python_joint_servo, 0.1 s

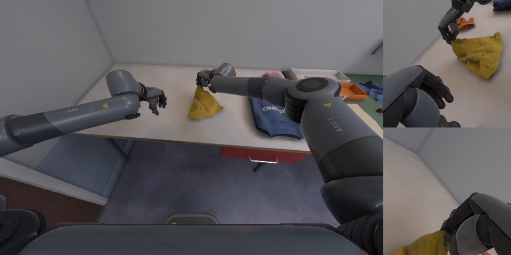R joints 83 34 -98 59 77 -13 30, 810 -52 896, 27 16 -95, 82 49 31, 0, tips 15 49 120, 24 56 125, 6 52 124, -13 49 121. L joints 49 75 -55 129 50 -59 53, 558 146 948, 5 -2 -100, -94 34 -6, 31, tips 17 -23 123, 26 -71 125, 6 -71 125, -15 -71 121. Torso joints 609. Base. Head 0 52. Camera 126 0 1358, 62 0 -78, 0 -100 0
right.servo_j([1.452, 0.600, -1.713, 1.029, 1.341, -0.229, 0.527])
right.gripper.move(0.000)
right.move_thumb(0.015, 0.049, 0.120)
right.move_index(0.024, 0.056, 0.125)
right.move_middle(0.006, 0.052, 0.124)
right.move_ring(-0.013, 0.049, 0.121)
left.servo_j([0.863, 1.303, -0.966, 2.247, 0.867, -1.028, 0.929])
left.gripper.move(0.031)
left.move_thumb(0.017, -0.023, 0.123)
left.move_index(0.026, -0.071, 0.125)
left.move_middle(0.006, -0.071, 0.125)
left.move_ring(-0.015, -0.071, 0.121)
torso.move(0.609)
base.move(0.000, 0.000, 0.000)
head.move(0.002, 0.901)

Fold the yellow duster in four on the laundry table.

right.servo_j([1.425, 0.544, -1.710, 0.975, 1.446, -0.200, 0.389])
right.move_thumb(0.022, 0.075, 0.105)
right.move_index(0.022, 0.032, 0.114)
right.move_middle(0.006, 0.044, 0.119)
left.gripper.move(0.032)
left.move_thumb(0.017, -0.022, 0.124)
left.move_ring(-0.015, -0.072, 0.121)
head.move(0.004, 0.900)
